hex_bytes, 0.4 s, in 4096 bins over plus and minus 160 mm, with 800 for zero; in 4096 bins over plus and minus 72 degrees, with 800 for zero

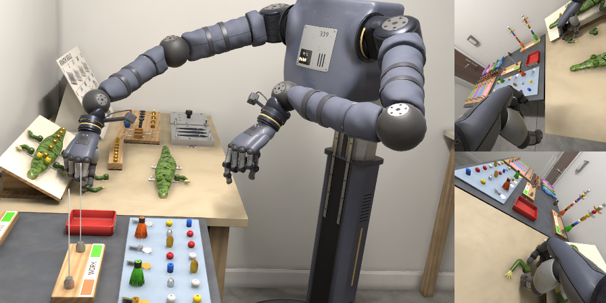R -320 511 1269, 1 100 0, -13 0 -99, 14, tips 15 26 124, 16 67 125, 6 44 74, -10 40 66, -22 39 59. L 70 424 1189, 0 100 0, 81 0 59, 34, tips 15 -13 124, 15 -80 125, 6 -43 74, -10 -41 66, -21 -39 60. Base. Camera 527, 3 29 96, 100 -9 0

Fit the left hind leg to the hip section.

800800800800800800EB57FF8338008017C17FF800800800800800800800800800800800800800800800A56800800800800800800800800800800800800800800800800800800
